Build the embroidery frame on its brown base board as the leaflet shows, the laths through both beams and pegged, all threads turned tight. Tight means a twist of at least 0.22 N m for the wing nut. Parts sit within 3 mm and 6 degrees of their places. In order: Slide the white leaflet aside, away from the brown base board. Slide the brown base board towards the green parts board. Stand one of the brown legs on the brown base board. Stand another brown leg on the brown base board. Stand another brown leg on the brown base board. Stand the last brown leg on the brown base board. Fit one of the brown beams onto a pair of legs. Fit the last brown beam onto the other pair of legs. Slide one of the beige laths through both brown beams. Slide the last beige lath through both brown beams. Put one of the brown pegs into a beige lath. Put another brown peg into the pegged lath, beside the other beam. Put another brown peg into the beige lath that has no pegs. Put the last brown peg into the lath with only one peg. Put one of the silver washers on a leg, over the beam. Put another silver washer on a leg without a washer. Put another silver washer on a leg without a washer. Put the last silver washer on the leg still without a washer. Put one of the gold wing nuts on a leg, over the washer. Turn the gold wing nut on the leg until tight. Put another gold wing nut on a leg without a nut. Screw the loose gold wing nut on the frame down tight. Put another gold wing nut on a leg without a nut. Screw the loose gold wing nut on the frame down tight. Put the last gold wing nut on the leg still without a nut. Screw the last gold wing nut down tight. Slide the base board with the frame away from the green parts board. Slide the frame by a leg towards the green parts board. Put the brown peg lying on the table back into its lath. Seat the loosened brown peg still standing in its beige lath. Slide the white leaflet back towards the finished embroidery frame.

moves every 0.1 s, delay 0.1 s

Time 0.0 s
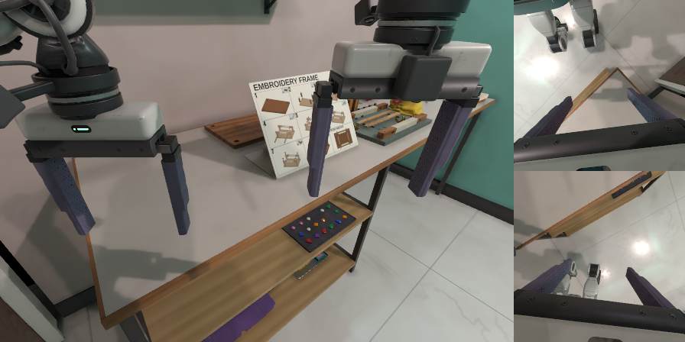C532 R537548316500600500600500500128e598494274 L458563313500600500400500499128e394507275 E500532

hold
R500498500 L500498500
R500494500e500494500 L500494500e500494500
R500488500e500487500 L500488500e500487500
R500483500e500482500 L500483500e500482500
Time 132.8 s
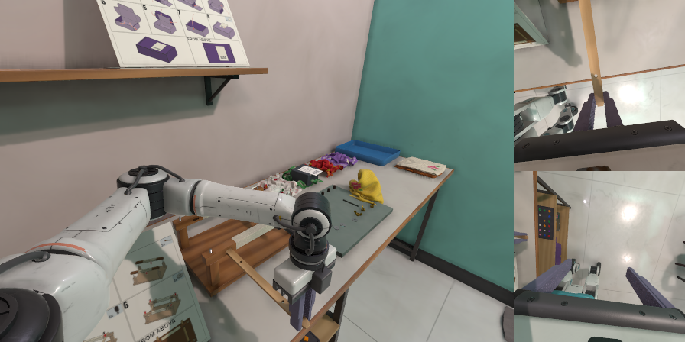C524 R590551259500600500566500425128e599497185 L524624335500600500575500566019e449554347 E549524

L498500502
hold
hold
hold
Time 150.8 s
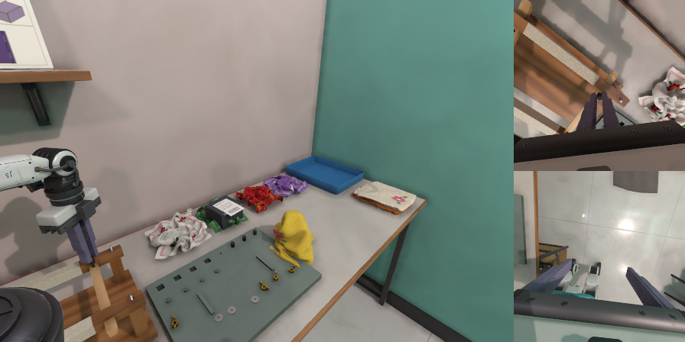C524 R590552259500600500566500425128e599497185 L392616370500600500506500600013e385535296 E549524

L500505500
L500506500
L500506500
L500505500
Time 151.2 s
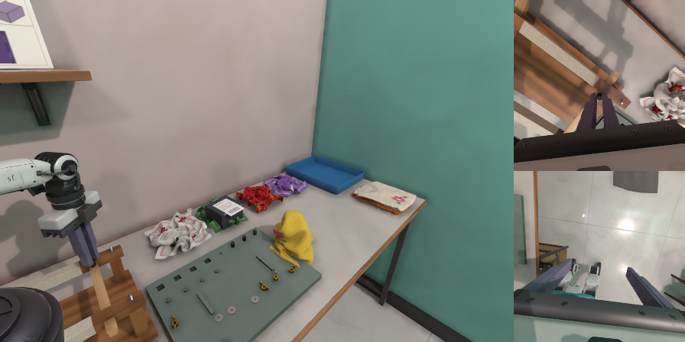C524 R590552259500600500566500425128e599497185 L392618370500600500506500600013e385536297 E549524

L500505500
L500504500
L500505500
hold
L500501500
hold
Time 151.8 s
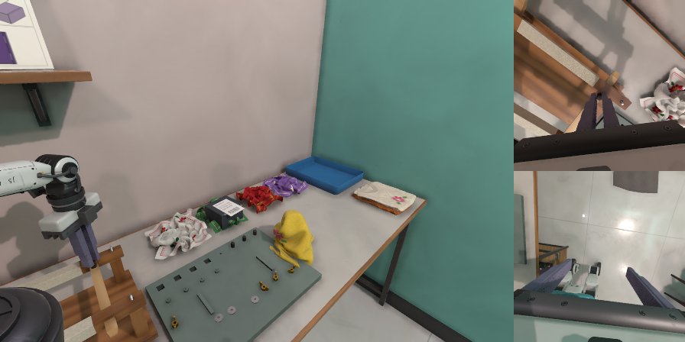C524 R590552259500600500566500425128e599497186 L392619370500600500506500600013e385536297 E549524

hold
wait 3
L500502500
L500504500
L500505500
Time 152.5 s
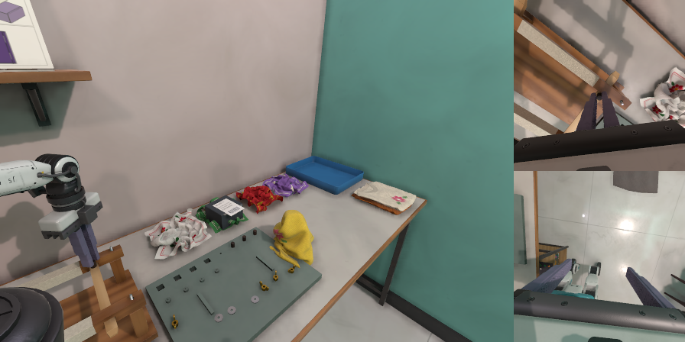C524 R590552259500600500566500425128e599497186 L392619370500600500506500600013e385536297 E549524

hold
hold
L500499500
L500493500
L502485500
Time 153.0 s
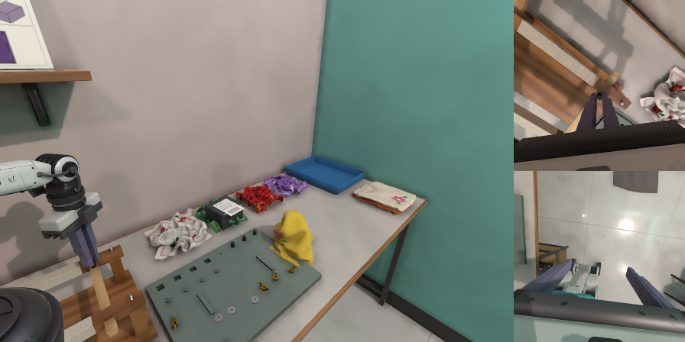C524 R590552259500600500566500425128e599497185 L392618370500600500506500600013e385535297 E549524

L504480500
L504482499
L504487500
L503494500
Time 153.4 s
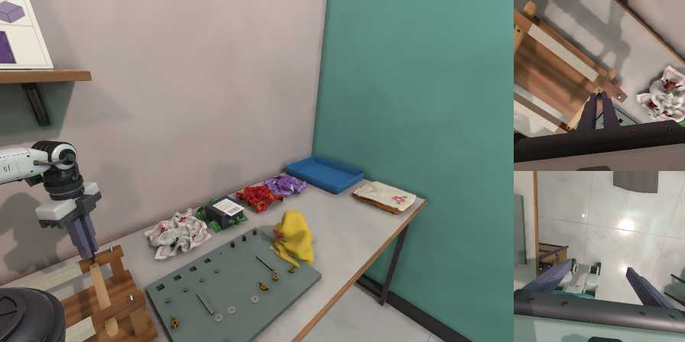C524 R590552259500600500566500425128e599497185 L394611370499600500506500600013e385533296 E549524

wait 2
L500500500
hold
L499502500
L498504500
